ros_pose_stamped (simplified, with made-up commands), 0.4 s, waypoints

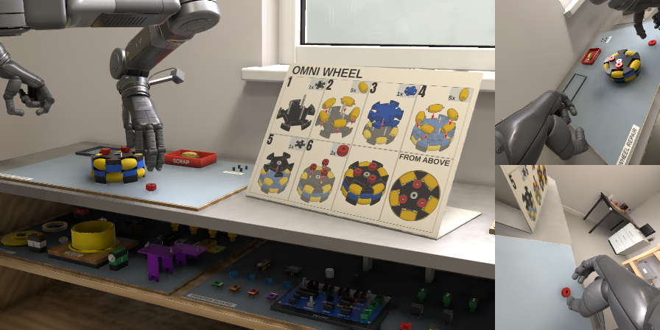R 400 -214 68, -1 0 -100, -64 -77 0, 33, tips 15 23 125, 24 71 125, 6 71 125, -10 40 66, -22 40 59. L 423 154 135, -1 0 -100, -87 49 1, 14, tips 17 -27 106, 17 -67 108, 6 -44 74, -10 -40 66, -21 -39 60. Base. Camera -662 -1024 361, 86 47 -22, 48 -88 -1
right_pose: {position: {x: 0.3995, y: -0.2141, z: 0.0684}, orientation: {x: 0.941, y: -0.338, z: -0.004, w: 0.001}}
right_gripper: {position: 0.0330}
right_thumb: {thumb_x: 0.0147, thumb_y: 0.0229, thumb_z: 0.1245}
right_index: {index_x: 0.0241, index_y: 0.0709, index_z: 0.1252}
right_middle: {middle_x: 0.0065, middle_y: 0.0710, middle_z: 0.1254}
right_ring: {ring_x: -0.0097, ring_y: 0.0400, ring_z: 0.0657}
right_little: {little_x: -0.0217, little_y: 0.0395, little_z: 0.0592}
left_pose: {position: {x: 0.4228, y: 0.1541, z: 0.1352}, orientation: {x: 0.503, y: -0.864, z: -0.002, w: 0.003}}
left_gripper: {position: 0.0137}
left_thumb: {thumb_x: 0.0174, thumb_y: -0.0266, thumb_z: 0.1064}
left_index: {index_x: 0.0171, index_y: -0.0672, index_z: 0.1082}
left_middle: {middle_x: 0.0064, middle_y: -0.0435, middle_z: 0.0737}
left_ring: {ring_x: -0.0099, ring_y: -0.0403, ring_z: 0.0658}
left_little: {little_x: -0.0215, little_y: -0.0388, little_z: 0.0596}
base: {forward: 0.0000, left: 0.0000, turn_left: 0.000}

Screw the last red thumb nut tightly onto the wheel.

right_pose: {position: {x: 0.3997, y: -0.2146, z: 0.0608}, orientation: {x: 0.957, y: -0.291, z: -0.001, w: 0.000}}
right_gripper: {position: 0.0328}
right_thumb: {thumb_x: 0.0148, thumb_y: 0.0228, thumb_z: 0.1245}
right_middle: {middle_x: 0.0064, middle_y: 0.0704, middle_z: 0.1254}
right_ring: {ring_x: -0.0098, ring_y: 0.0407, ring_z: 0.0648}
right_little: {little_x: -0.0215, little_y: 0.0395, little_z: 0.0593}
left_pose: {position: {x: 0.4229, y: 0.1538, z: 0.1354}, orientation: {x: 0.503, y: -0.864, z: -0.001, w: 0.002}}
left_gripper: {position: 0.0135}
left_thumb: {thumb_x: 0.0173, thumb_y: -0.0267, thumb_z: 0.1063}
left_index: {index_x: 0.0170, index_y: -0.0671, index_z: 0.1081}
left_middle: {middle_x: 0.0064, middle_y: -0.0436, middle_z: 0.0738}
left_ring: {ring_x: -0.0099, ring_y: -0.0404, ring_z: 0.0659}
left_little: {little_x: -0.0212, little_y: -0.0387, little_z: 0.0596}
base: {forward: 0.0000, left: -0.0001, turn_left: 0.000}
